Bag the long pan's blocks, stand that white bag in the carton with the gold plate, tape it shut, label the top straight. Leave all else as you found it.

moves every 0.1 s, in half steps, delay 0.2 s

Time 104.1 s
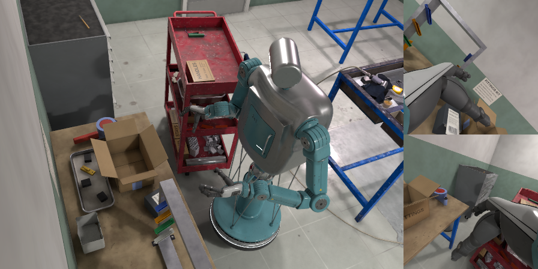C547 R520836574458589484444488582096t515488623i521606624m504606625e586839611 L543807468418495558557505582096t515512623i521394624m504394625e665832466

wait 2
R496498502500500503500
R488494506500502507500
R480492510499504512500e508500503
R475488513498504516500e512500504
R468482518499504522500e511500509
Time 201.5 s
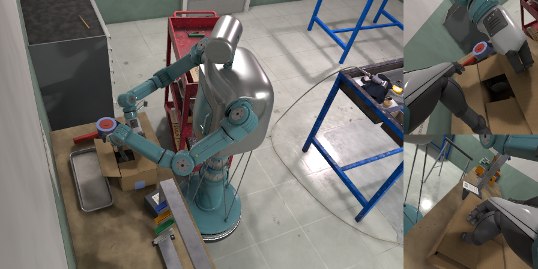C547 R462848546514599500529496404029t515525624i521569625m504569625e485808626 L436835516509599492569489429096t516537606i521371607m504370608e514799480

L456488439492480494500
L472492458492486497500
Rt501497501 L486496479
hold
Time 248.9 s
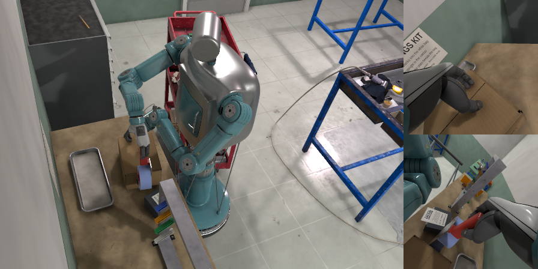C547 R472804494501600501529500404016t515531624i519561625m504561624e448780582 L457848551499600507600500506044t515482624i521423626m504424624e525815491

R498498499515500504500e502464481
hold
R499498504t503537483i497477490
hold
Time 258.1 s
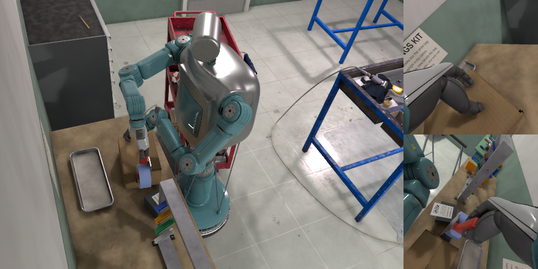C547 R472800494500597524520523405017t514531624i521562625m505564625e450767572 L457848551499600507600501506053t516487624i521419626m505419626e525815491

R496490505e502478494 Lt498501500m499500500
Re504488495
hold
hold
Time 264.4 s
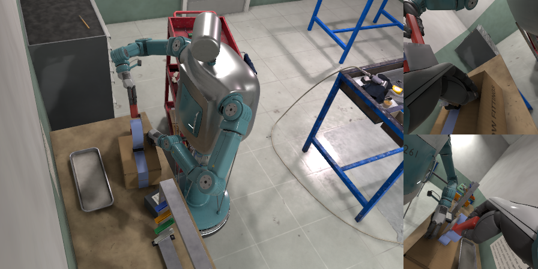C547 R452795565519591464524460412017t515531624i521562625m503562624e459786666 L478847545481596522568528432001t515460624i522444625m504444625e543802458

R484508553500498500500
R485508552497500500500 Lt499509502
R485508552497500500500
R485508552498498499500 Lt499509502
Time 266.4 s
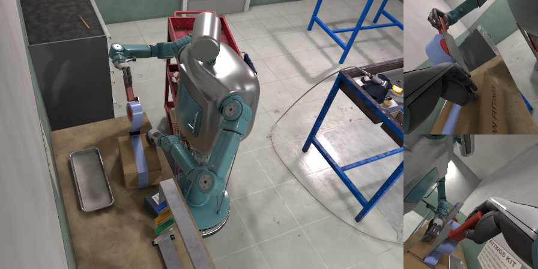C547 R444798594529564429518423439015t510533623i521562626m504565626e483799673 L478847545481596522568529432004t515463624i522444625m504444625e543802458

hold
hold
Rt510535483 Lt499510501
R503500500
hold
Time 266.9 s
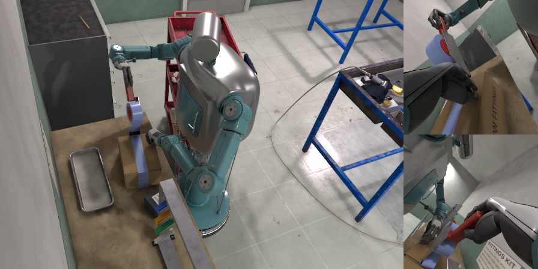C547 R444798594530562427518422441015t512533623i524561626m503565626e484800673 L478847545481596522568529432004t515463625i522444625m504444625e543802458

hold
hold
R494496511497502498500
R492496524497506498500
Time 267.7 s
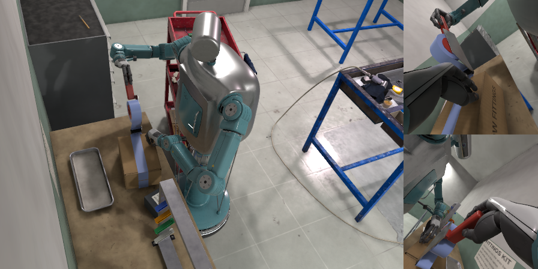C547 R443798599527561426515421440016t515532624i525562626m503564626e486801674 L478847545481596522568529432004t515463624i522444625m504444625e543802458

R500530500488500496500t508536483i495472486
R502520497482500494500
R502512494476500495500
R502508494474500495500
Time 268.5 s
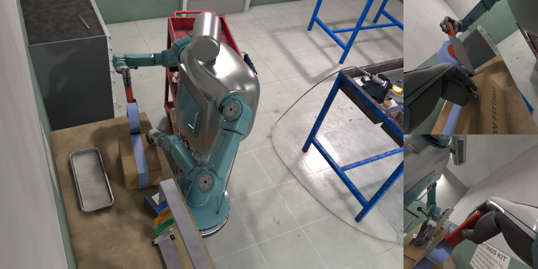C547 R442806601528545415509411455017t516529624i522561625m503561625e491808668 L478847545481596522568528432005t514464624i522444625m504444625e543802458

hold
R502498497 Lt501505501
Lt501504501
R501504496490502497500
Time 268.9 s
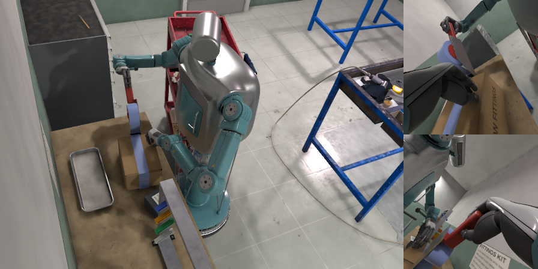C547 R442806601528543414508410457017t516529624i521560625m504561625e491809667 L478847545481596521568528432006t514465625i522444625m504444625e543802458

R499510494487502497500 Lt502504501
R501516496 Lt502504501
R502522494 Lt502503501
R502526494
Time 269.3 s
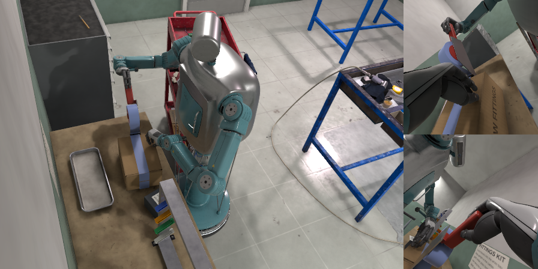C547 R442808600527542413508409459017t516528625i521560625m504561625e491810667 L478847545481596521568528432005t514464625i522444625m504444625e543802458

R502524494
R501522496 Lt502502500
R502518497e500508490
R504510495
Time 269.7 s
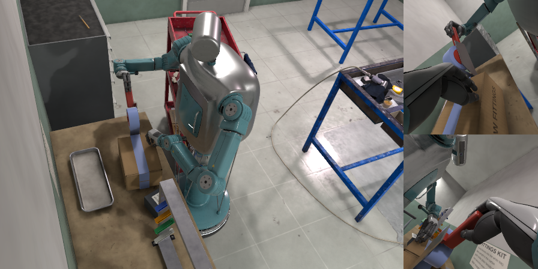C547 R442813600527542413508409459017t516528625i521560625m504561625e492811665 L478847544481596521568528432005t514464625i522444625m504444625e543802458

Lt502502501
Lt503501501
R501498496
hold
R503492490494500498500 Lt503501500
R505486481498500499500t506541481i498476489 Lt503500500
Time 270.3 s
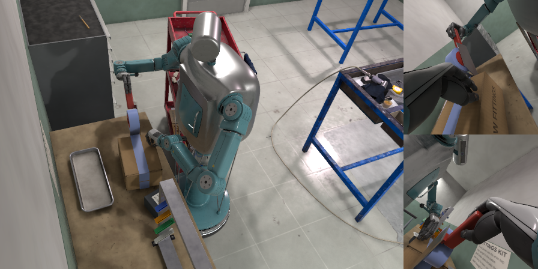C547 R442815600527542413508409459017t516528625i521560625m504561625e491811665 L478847544481596521568528432005t515464625i522444625m504444625e543802458

R508482473503500500500
R509480472507500500500
R508480473507500500500 Lt501501501
R507482478504500501500
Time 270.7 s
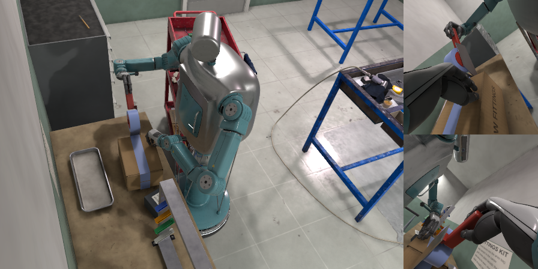C547 R443814597526547416509412454017t516528625i525559625m505561625e492810666 L478847544481596521568528432004t516463624i522444625m504444625e543802458

R505488484504500501500
R502492491504500501500 Lt501501500
R500492497510498503500i494476488m500487493
R499492502518498503500 Lt500501500
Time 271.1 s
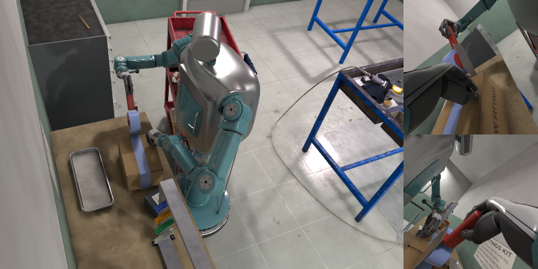C547 R444811593525556421511417445017t516528624i525559625m505562625e491808668 L478847544481596521568528432004t516463625i522444625m504444625e543802458

R495488504519500505500
R488482503516500505500
R479474504510500503500e469466517
R472468504507500500500t507541480e465468513
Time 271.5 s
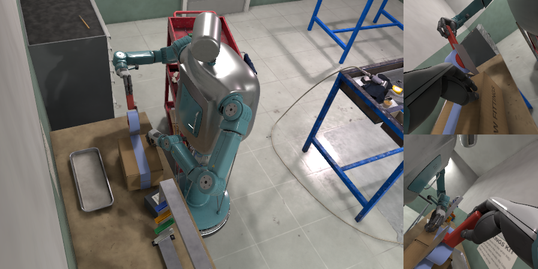C547 R444810593523566429514425435017t516529624i523560625m504561625e489804672 L478847544482596521568528432003t516462624i522444625m504444625e543802458

R472468504506500502500e466476504 Lt500502501
R476474502504500501500e474484501 L499508502
R486484502e486490499
Rt505540481e496498499 Lt499502500
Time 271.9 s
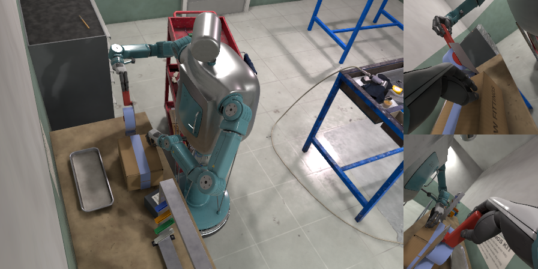C547 R438804594522573435516432429017t517529624i522560625m504561625e482797675 L478847544482596521568528432003t516462624i522444625m504444625e543802458

hold
hold
R493498500503502502500 L497496500496504502500
R486498499510504503500 L496484502493510502500
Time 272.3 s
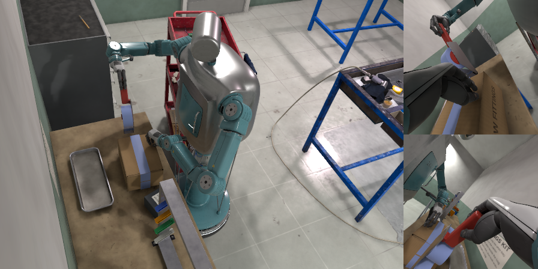C547 R437802594522574436516433428017t517529624i522560625m504561625e480796675 L478847545482596521568528432003t515462624i522444625m504444625e543802458

R476496499518508503500 L488466509488518506500
R467494497525510507500 L485458516487522507500t500499500
R460494497530512508500 L485468519488520506500
R458494496531512509500 L486484515492514504500
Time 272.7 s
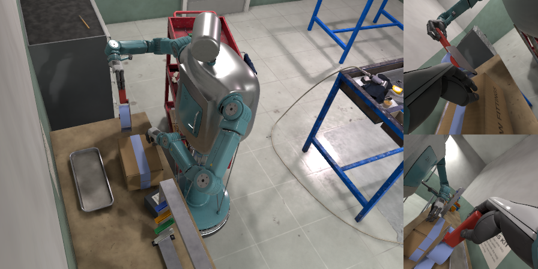C547 R434802594519579442515439422017t517529624i522560625m504561625e477792676 L477844545481597517562526426005t515464624i522444625m504444625e538798457

R458494496531512509500 L494494508496506502500
R458494496531514509500 L499498502499502502500
R458494496533514510500 L500500500
R458494496533512510500
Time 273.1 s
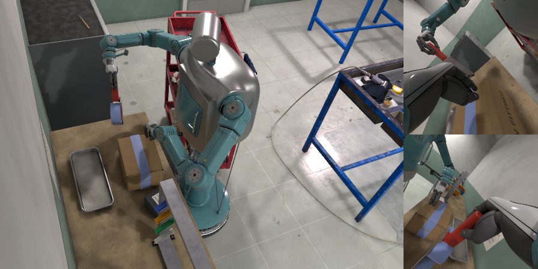C547 R425802594509592462511461409017t517529624i522560625m504561625e469781677 L474839548479597513553522418004t515463624i522444625m504444625e531794458

R457496497531512509500
R456496494531514509500
R459494494531514509500
R462494494530512508500
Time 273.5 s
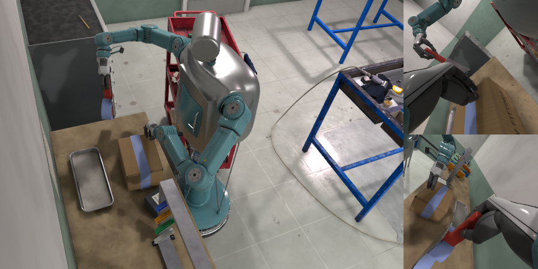C547 R415802594500599485504485401016t517529624i522560625m504561624e460775673 L474839548479597513553523418004t515463624i522444625m504444625e531794458

R471496495522508507500
R481496498515504507500
R493496500508502503500t504541480m501489494
R498496499
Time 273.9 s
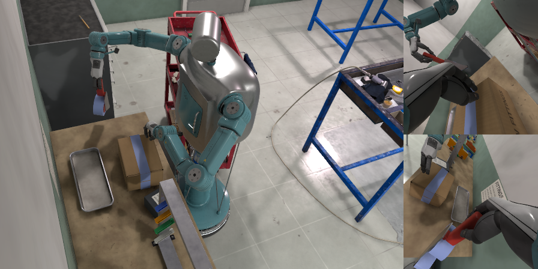C547 R407802594495600506495506400016t517529624i522560625m504560624e452776665 L474839548479597513553523418004t515463624i522444625m504444625e531794458

R500498500502500501500
hold
hold
hold
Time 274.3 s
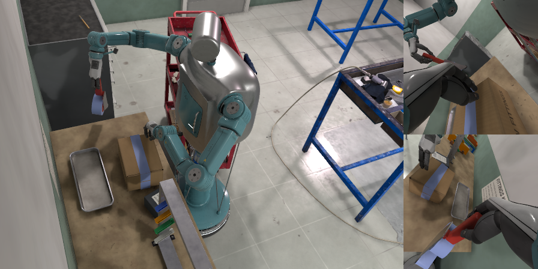C547 R406802594494599510494510401016t517529624i522560625m505561624e451776663 L474839548479597513553523418004t515463624i522444625m504444625e531794458

hold
R502496501
hold
hold
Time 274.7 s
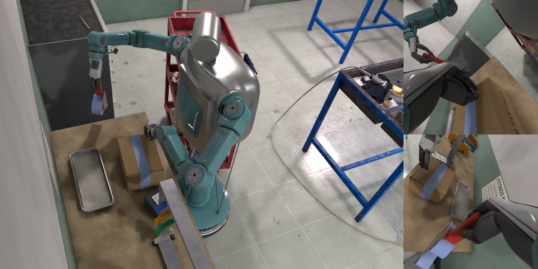C547 R406802594493599510494510401016t516529624i522559625m505561624e451776663 L474839548479597513553523418004t515463624i522444625m504444625e531794458

hold
B497504500
R500498500503500500500 B490514502
B480526504
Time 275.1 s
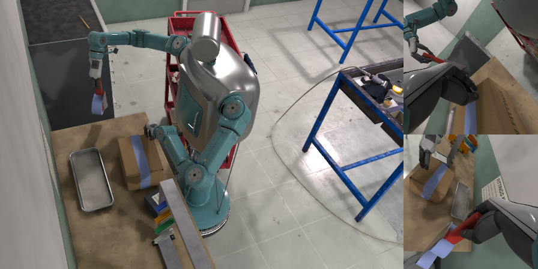C547 R406802594493599510494510401016t516529624i522559625m505561624e451776663 L474839548479597513553523418004t515463624i522444625m504444625e531794458

R509492494 B473535506
B472537506
B476531505
B485520503
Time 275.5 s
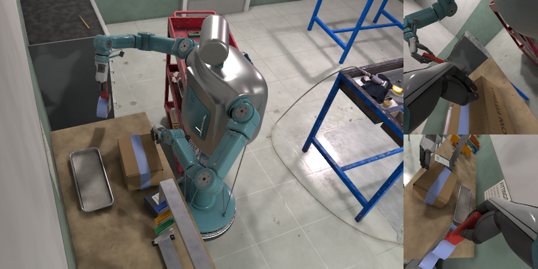C547 R417802588494599511496511401016t516529624i522559625m505561624e461776657 L485839542479597513554522419004t515463624i522444625m504444625e543794453

B495507501
hold
Ri497476489m500489495
hold
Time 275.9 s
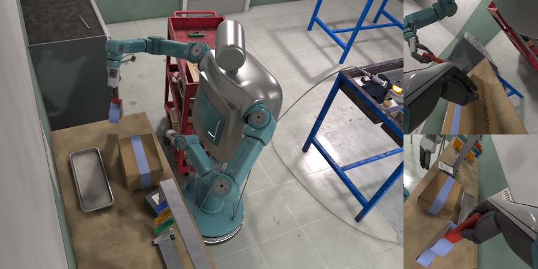C547 R429802581493599511497511401016t516529624i522559625m505561624e472776651 L498839536478597513555523419004t515463624i522444625m504444625e556794447

hold
hold
hold
hold
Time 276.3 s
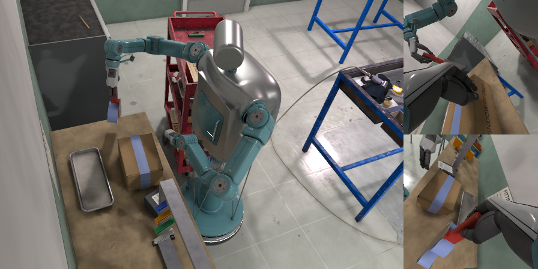C547 R427802581493599511497511401016t516529624i523559625m505561624e471776651 L496839536478597513555523419004t515463624i522444625m504444625e555794448

hold
L498512503496500505500
L494528508493502510500
L491548516489502514500
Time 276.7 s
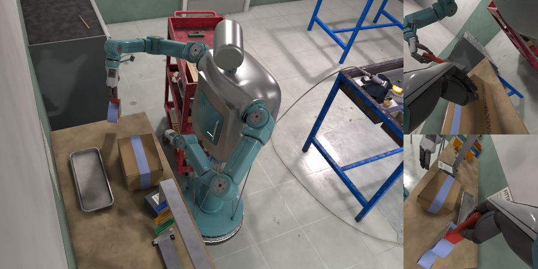C547 R427802581493599511497511401016t516529624i523559625m505561624e471776651 L496839536478597513555523419004t515463624i522444625m504444625e555794448

L487562520487502520500
L485566516489502517500
L484560511491502511500
L480542503495500506500
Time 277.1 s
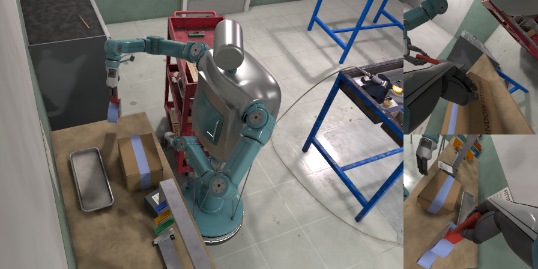C547 R427802581493599511497511401016t516529624i523559625m505561624e471776651 L494849539469595506551522417004t515463624i522444625m504444625e556801453

L474524498
L470510492
L470502492
Rt506542479m499490496 L472500491
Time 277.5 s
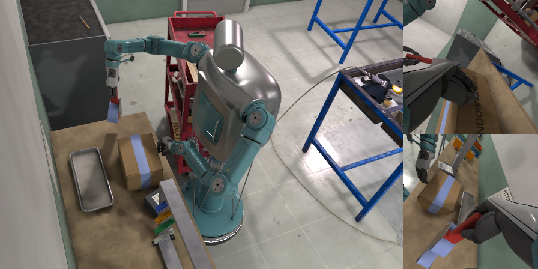C547 R427802581493599511497511401016t516529624i523559625m505561624e471776651 L489858540464593502550521416004t515463624i522444625m504444625e556806458

L470500490
L473500492
L478500493
L488500496
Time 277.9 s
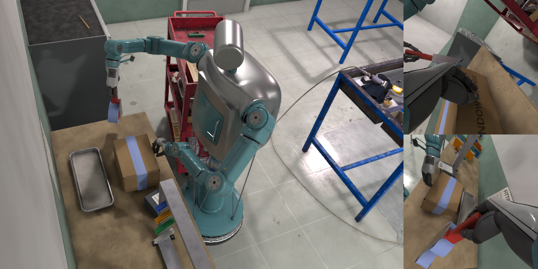C547 R427802581493599511497511401016t516529624i523560625m504561624e471776651 L482858538464593502550522416004t515463624i522444625m504444625e551803458

Rm501489495 L494500498
hold
hold
hold
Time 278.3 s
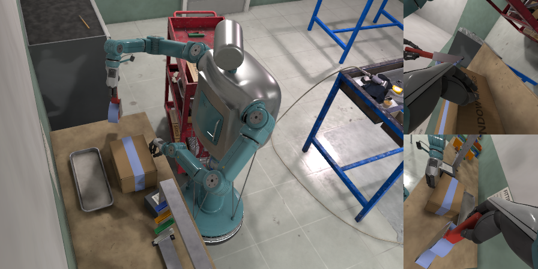C547 R427802581493599511497511401016t516529624i523560625m505561624e471776651 L480858537464593502550522416004t515463624i522444625m504444625e549802459

hold
L510488500
L520472497
L527454488502496494500
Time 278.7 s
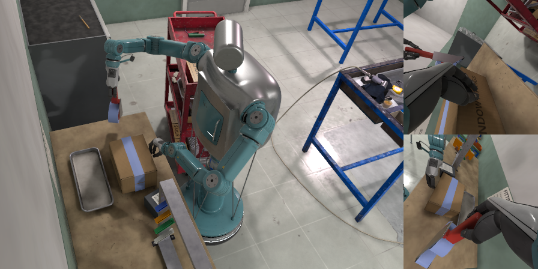C547 R427802581493599511497511401016t516529624i523560625m505561624e471776651 L480858537464593502550522416004t515463624i522444625m504444625e549802459

L529440475507492488500
L532432454512486481500e516452447
L534434436514482475500e526440437
L536450420513482473500
